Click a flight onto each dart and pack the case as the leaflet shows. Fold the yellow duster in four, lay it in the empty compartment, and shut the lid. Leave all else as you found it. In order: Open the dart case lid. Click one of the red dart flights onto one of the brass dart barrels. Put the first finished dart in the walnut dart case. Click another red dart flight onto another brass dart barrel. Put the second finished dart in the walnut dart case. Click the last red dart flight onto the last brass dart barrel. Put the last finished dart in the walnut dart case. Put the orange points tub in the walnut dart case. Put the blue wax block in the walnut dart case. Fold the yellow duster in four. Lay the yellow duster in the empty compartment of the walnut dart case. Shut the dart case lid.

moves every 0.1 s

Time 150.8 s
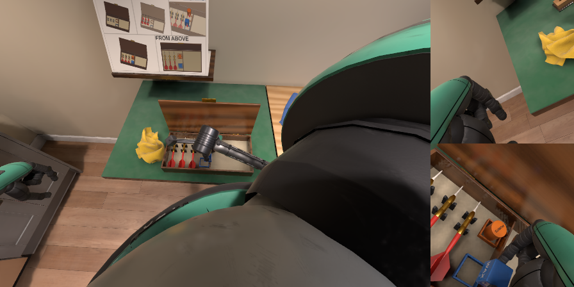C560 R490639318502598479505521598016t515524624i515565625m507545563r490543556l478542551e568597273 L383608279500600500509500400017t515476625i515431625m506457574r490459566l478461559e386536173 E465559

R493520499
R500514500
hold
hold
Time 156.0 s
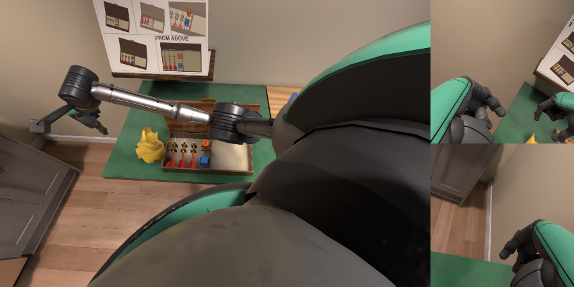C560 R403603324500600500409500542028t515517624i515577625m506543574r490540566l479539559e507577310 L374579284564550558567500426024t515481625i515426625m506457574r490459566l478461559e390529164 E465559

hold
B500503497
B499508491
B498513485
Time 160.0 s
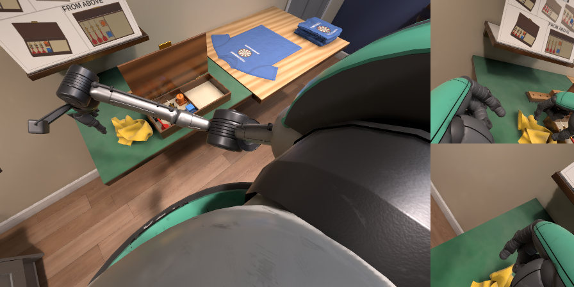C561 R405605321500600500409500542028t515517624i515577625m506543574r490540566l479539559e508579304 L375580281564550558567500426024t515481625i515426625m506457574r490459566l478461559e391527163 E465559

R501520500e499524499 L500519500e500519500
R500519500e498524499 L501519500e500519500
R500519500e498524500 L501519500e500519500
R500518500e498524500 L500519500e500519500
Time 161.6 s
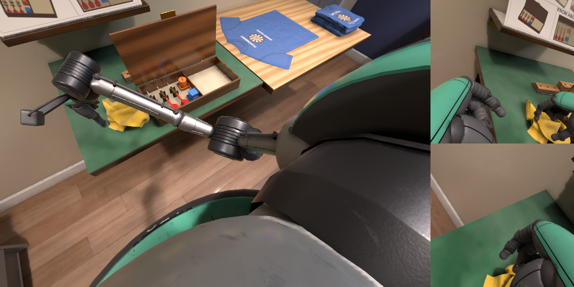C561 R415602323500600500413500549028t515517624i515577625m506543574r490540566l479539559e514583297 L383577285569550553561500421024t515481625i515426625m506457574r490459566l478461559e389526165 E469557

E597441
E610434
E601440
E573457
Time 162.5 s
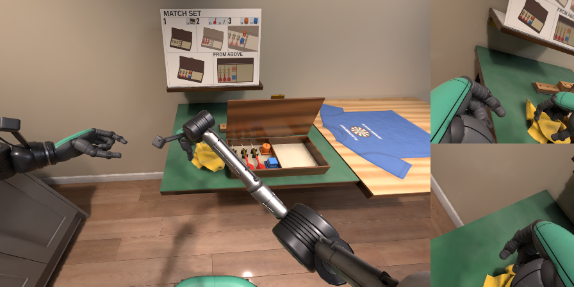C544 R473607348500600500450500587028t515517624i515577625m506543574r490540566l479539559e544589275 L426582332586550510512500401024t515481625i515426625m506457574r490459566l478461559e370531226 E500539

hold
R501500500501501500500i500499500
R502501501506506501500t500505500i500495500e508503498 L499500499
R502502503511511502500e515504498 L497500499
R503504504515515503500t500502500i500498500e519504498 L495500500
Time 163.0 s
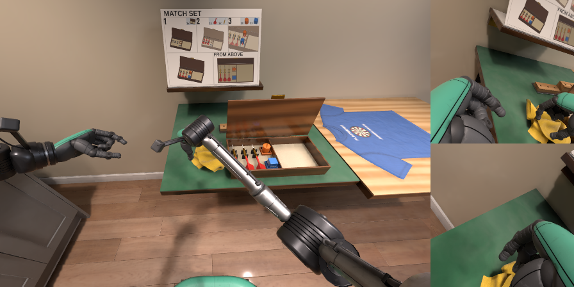C544 R473608349500600506456495590024t515519624i515574625m506543574r490540566l479539559e548590274 L425582332586550510512500401024t515481625i515426625m506457574r490459566l478461559e370531226 E500539

R504505504519518504500t501506499i501493499m500500499r500501499l500500499e514507492 L495500500
R505506505520520504500t500501500i500498500m500500501r500501500l500500501e504511486 L494500500
R504506505520520504500t501505499i501493499m500500499r500500499l500500499e495511484 L493500499
R503507506520520503500t500499500i500502500m500501501r500500501l500500501e490509486 L493500499
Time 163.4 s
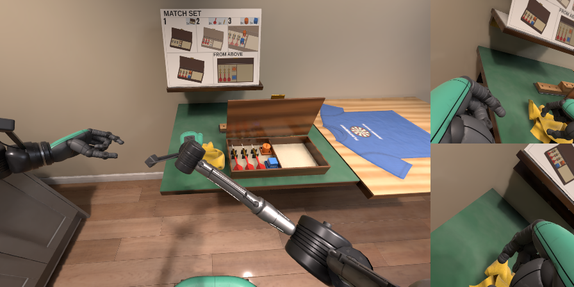C544 R475609352500594533482468593018t515523624i515569625m506543574r490541565l479539559e550594270 L423582332586550510512500401024t515481625i515426625m506457574r490459566l478461559e370531225 E500539

R503507506520520503500e487506489 L494499500
R503509506519519503500m500500501e486502495 L495500500
R503511507517517503500t500499501e488496504 L496500500
R502515506512511502500e493493510 L496500500
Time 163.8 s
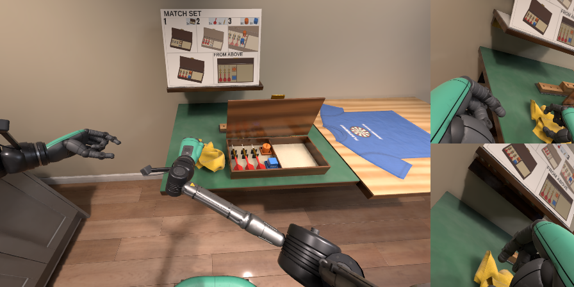C544 R477613356511580559511440579020t515523624i516571625m506543574r490540566l479539560e545595268 L420582332586550510512500401024t515481625i515426625m506457574r490459566l478461559e370531225 E500539

R502516505506505501500i499500500e498493511 L497500500
R501511503502502501500e500495506
R501504501
L500500499
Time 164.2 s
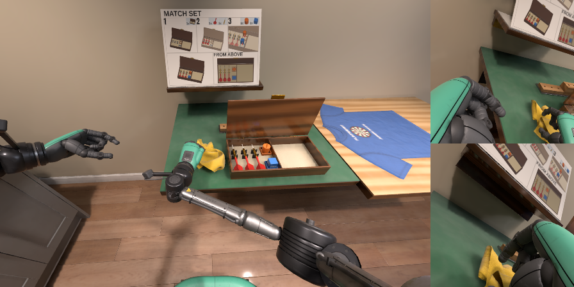C544 R477618358513576563516435575020t515523625i515571625m506543574r490540566l479539560e544593270 L419583332586550510512500401024t515481625i515426625m506457574r490459566l478461559e370531225 E500539

hold
hold
hold
R500502500
R500504500 L500499500
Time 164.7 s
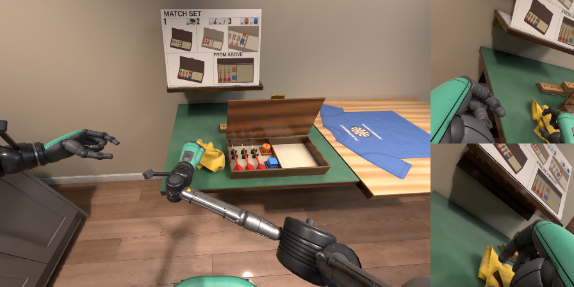C544 R478618358513576563516436575020t515523625i515571625m506543574r490540566l479539560e544593270 L419583331586550510512500401024t515481625i515426625m506457574r490459566l478461559e370531225 E500539

R500505500
R500505500e501498504
R500505499e502496507
R500505500e502496506
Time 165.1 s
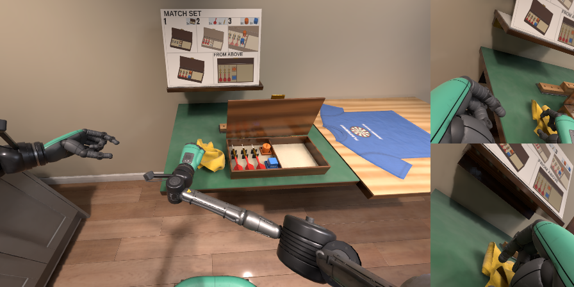C544 R477620357513576563516435575020t515523625i515571625m506543574r490540566l479539560e545592272 L419582332586550510512500401024t515481625i515426625m506457574r490459566l478461559e370531224 E500539

R500505500
R500505500t500499500
R500499500
hold
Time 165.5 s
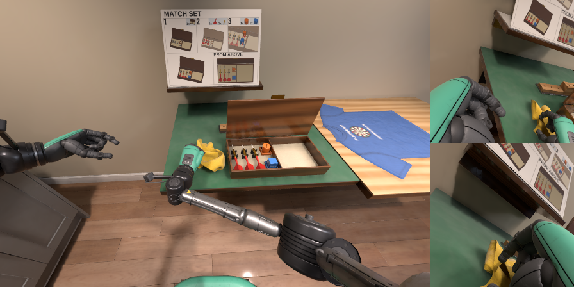C544 R477621357513576563516436575018t515525624i515571625m506543574r490540566l479539560e545591272 L419582332586550510512500401024t515481625i515426625m506457574r490459566l478461559e370531225 E500539

Rt500497500
hold
hold
hold
R500500499499500500500
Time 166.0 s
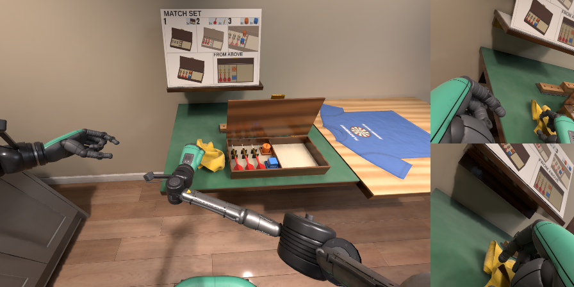C544 R477621357513577563516436575020t515523624i515571625m506543574r490540566l479539560e545591272 L419582332586550510512500401024t515481625i515426625m506457574r490459566l478461559e370531225 E500539

R498501498497501500500
R497501497495502501500
R496501496492503502500
R496501497490504503500t500497501
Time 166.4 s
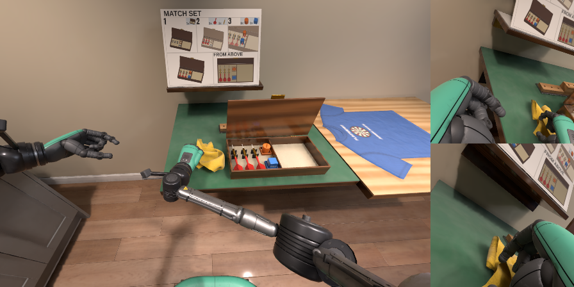C544 R476621356513582555520443580018t515524624i515571625m506543574r490540566l479539560e543591272 L419582332586550510512500401024t515481625i515426625m506457574r490459566l478461559e370531225 E500539

R496501497489505503500
R496501498488506504500t500496501
R497502498487506504500t501495501
R497501498485506505500
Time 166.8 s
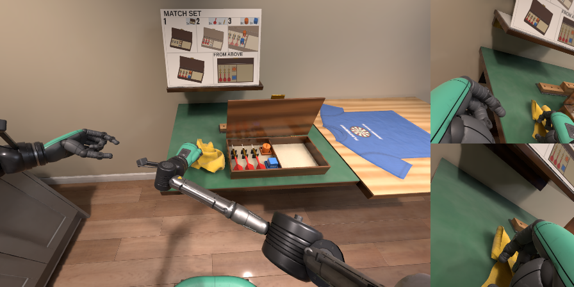C544 R474622354512592538530460587017t515525624i515571625m506543574r490540566l479539560e537590272 L419582332586550510512500401024t515481625i515426625m506457574r490459566l478461559e370531225 E500539

R497501498484507505500t501494501
R497501499486506504500t501493501
hold
R500501500498501500500
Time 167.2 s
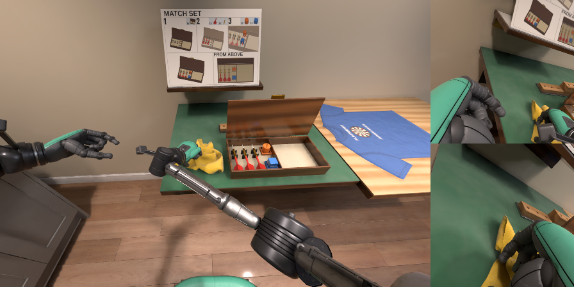C544 R473623353510597522537476590020t515522625i515571625m506543574r490540566l479539560e531587273 L419582332586550510512500401024t515481625i515426625m506457574r490459566l478461559e370531224 E500539

hold
hold
hold
R501501500498501501500t500496500
R502503502492503504500
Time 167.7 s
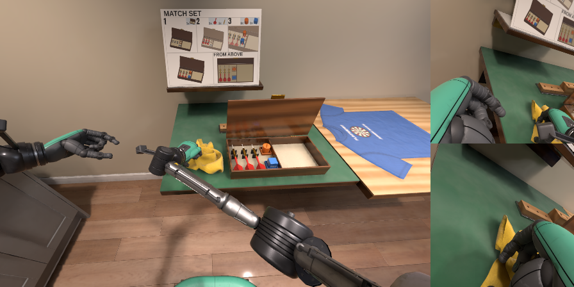C544 R474623353509597520538478590020t516522625i515571625m506543574r490540566l479539560e531587273 L419582332586550510512500401024t515481625i515426625m506457574r490459566l478461559e370531225 E500539

R503503503487504507500
R502503503487504507500t499496500
R501502502490503505500t499496500
R501501501494502503500
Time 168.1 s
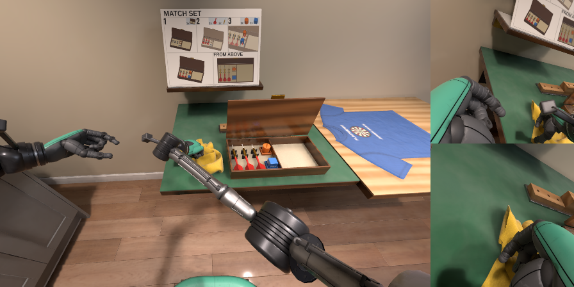C544 R474624353501600502544498590022t515520624i515571625m506543574r490540566l479539560e528584274 L419582331586550510512500401024t515481625i515426625m506457574r490459566l478461559e370531224 E500539

R501500501497501501500t500502500i500498500
Rt501510499i501493499m500500498r500500498l500500498
R500500500500500500500t501515497i502488497m500500497r500500497
Rt501513498i502489498m500500497l501500497
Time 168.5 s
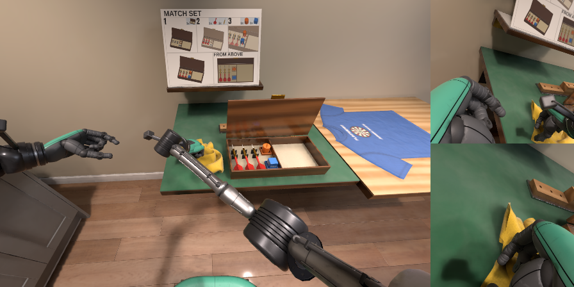C544 R474624353500600499545501589011t516528623i516564624m506543572r490540565l479539558e528583275 L419582331586550510512500401024t515481625i515426625m506457574r490459566l478461559e370531224 E500539

Rt500505499i500496499m500500497r500500497
Rt499490502i498511502m500500502r500500502l500500502
Rm500500502r500500502l500500502
Ri499509502m500500502
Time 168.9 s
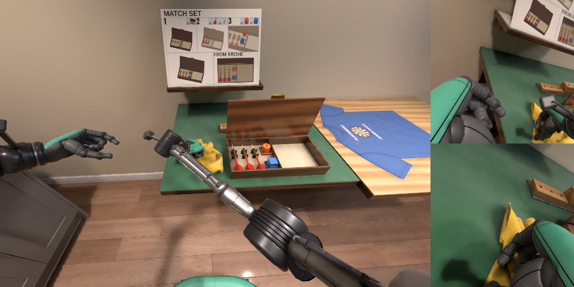C544 R474624353500600500545501589015t515526624i515568625m506543572r491540565l479539559e528583275 L419582331586550510512500401024t515481625i515426625m506457574r490459566l478461559e370531224 E500539

Rt500503501i500499501m500500502r500500501l500500501
R501501500t500506500
R501502500t500507500i500495500
Rt500506500i500494500
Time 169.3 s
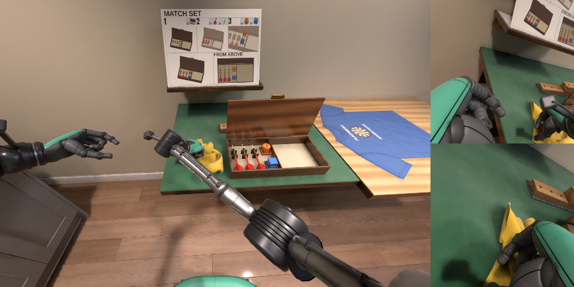C544 R474624353499600500545500589013t515528625i515567626m506543574r491540566l479539560e528584275 L419582332586550510512500401024t515481625i515426625m506457574r490459566l478461559e370531225 E500539

R501503500t500505500i500494500
Rt500506500i500494500
Ri500494500
R501503501t500502499i501494500
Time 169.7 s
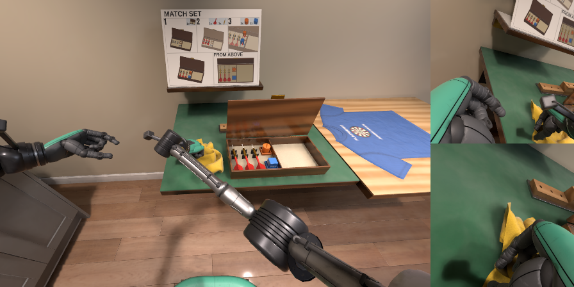C544 R474624353499600500545501589007t515530626i515560626m506543574r491540566l479539560e528584275 L419582332586550510512500401024t515481625i515426625m506457574r490459566l478461559e370531225 E500539

Ri501494500
Ri501493500
Ri501493499
Ri501493499
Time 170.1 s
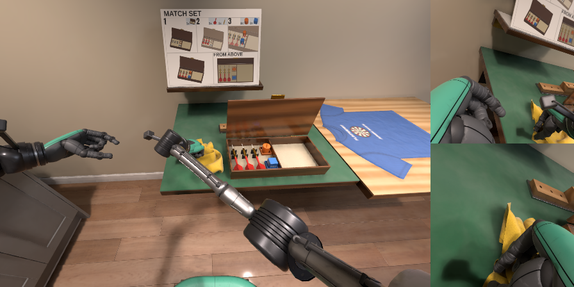C544 R474624353499600500545501589004t515529625i516554626m506543574r491540566l479539560e528583275 L419582332586550510512500401024t515481625i515426625m506457574r490459566l478461559e370531225 E500539

Ri501494498
Rt501507498i501495498
Rt502517496i502488495m500500498r500500498l500500498
Rt502524492i503484492m500500497r500500497l501500497
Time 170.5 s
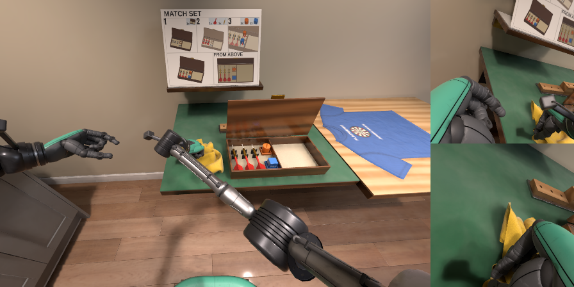C544 R474625353499600500545501589000t515530624i518545623m506543574r491540566l479539560e528583275 L419582332586550510512500401024t515481625i515426625m506457574r490459566l478461559e370531225 E500539

Rt502525492i503483491m500500497
Rt502525492m500500497r500500497l501501497
Rm500500497r499500497
Rt503525491i504481490m500500497l500500498
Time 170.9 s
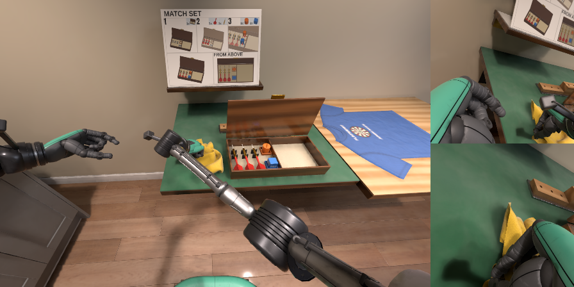C544 R474625353499600500545501589000t515533625i518546624m506543570r490540561l479540555e528584275 L419582332586550510512500401024t515481625i515426625m506457574r490459566l478461559e370531225 E500539

Rm500500497r500500497l500500498
R501500500m500500497l500500498
R501490500500499500500m500500497r500501497l500501498e505498505 L502500501
R501477500500497500500m500500497l500501498e510493512 L504499502
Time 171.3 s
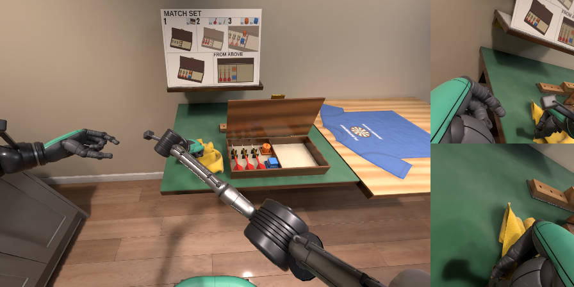C544 R474623353499600500545501589000t514534624i518546624m506543566r490540558l479540553e528583276 L419582332586550510512500401024t515481625i515426625m506457574r490459566l478461559e370531225 E500539

R500464500500496500500m500501498e514487519 L505499502
R500456499500495500500m500501498r500501499l500501499e517481524 L506499502500501500500
R501452497500494500500m500501499l500501499e519477526 L506500503
R501449496499492499500m500501499r500501499e519472526 L507500504
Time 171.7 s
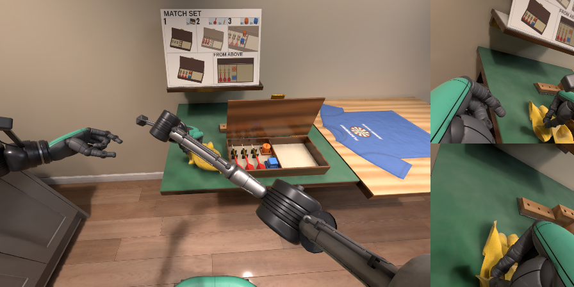C544 R474605353499600501538500592000t514534624i518546624m506544563r490542557l478542551e536576285 L422582333586550509511500401024t515481625i515426625m506457574r490459566l478461559e370532226 E500539

R502447495499490499500r499501499e520468526 L508500503
R502445494499489500500r499501499e521463525 L508499503
R503443493500488500500e521459523 L508499503500501500500
R503442493500488500500r500501500e520455520 L508499503
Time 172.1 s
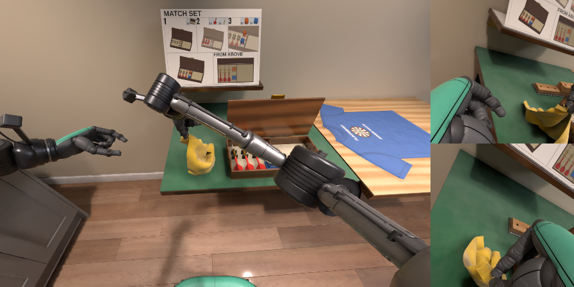C544 R475582351500600501523500597000t514534624i518546624m506545563r490542556l478542551e544561295 L425582334586550509510500401024t515481625i515426625m506457574r490459566l478461559e370533228 E500539

R503443493499487500500e518452517 L507500503
R503443493499487499500e517449513 L506500503
R503444493499488499500e515448509 L505500503
R502447494500489500500e515450504 L505499502501501500500
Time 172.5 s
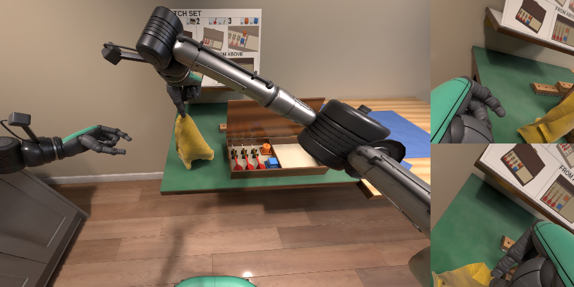C544 R476561348501600500507500600000t514534624i518546624m506545563r490543556l478542551e552540301 L427582335586550508510500401024t515481625i515426625m506457574r490459566l478461559e370534230 E500539

R502456495500490500500e511456501 L504499501
R502467496499493500500e510465498 L503499501
R501483498499496500500e506480498
Re502494499
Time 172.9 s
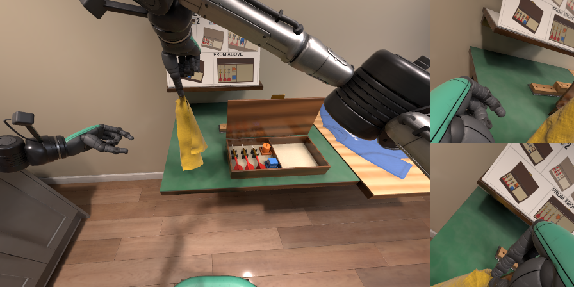C544 R477543347501600500494500600000t514534624i518546624m506545563r490543556l478542551e556525301 L429582336586550508509501400024t515481625i515426625m506457574r490459566l478461559e370534231 E500539

R500500500 L500501500
hold
hold
hold
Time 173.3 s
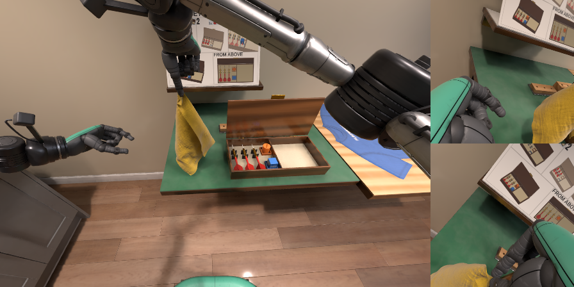C544 R477543347501600500494500600000t514534624i518546624m506545563r490543556l478542551e556525301 L429582336586550508509501400024t515481625i515426625m506457574r490459566l478461559e370534231 E500539

hold
hold
hold
hold
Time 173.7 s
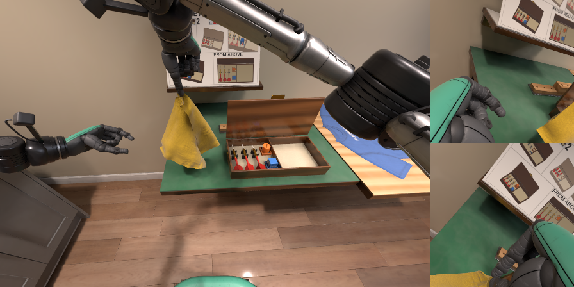C544 R477544347501600500494500600000t514534624i518546624m506545563r490543556l478542551e556525301 L429582336586550508509501400024t515481625i515426625m506457574r490459566l478461559e370534231 E500539

hold
hold
hold
hold
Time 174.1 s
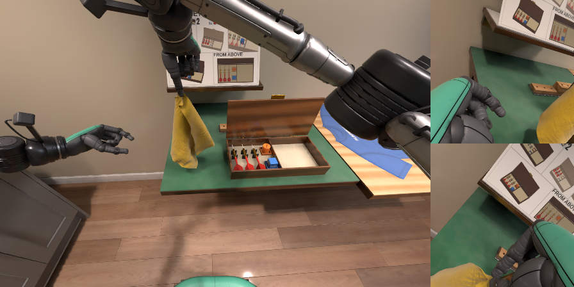C544 R477544347501600500494500600000t514534624i518546624m506545563r490543556l478542551e556525301 L429582336586550508509501400024t515481625i515426625m506457574r490459566l478461559e370534231 E500539

hold
hold
hold
hold
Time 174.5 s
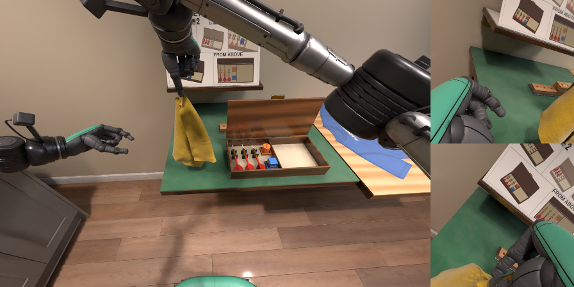C544 R477544347501600500494500600000t514534624i518546624m506545563r490543556l478542551e556525301 L429582336586550508509501400024t515481625i515426625m506457574r490459566l478461559e370534231 E500539

hold
hold
hold
hold
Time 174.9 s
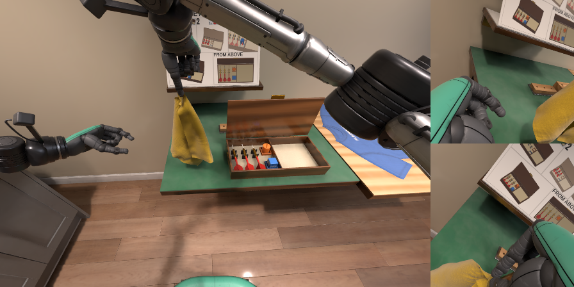C544 R477544347501600500494500600000t514534624i518546624m506545563r490543556l478542551e556525301 L429582336586550508509501400024t515481625i515426625m506457574r490459566l478461559e370534231 E500539

hold
hold
hold
hold
